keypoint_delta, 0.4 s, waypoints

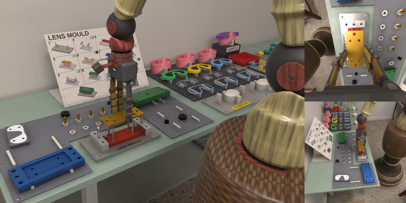R -76 466 829, 1 100 1, -60 0 80, 55. Base. Camera 573, 2 46 89, 100 -4 0

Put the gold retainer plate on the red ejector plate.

R496518495491500509508501487 B500500500
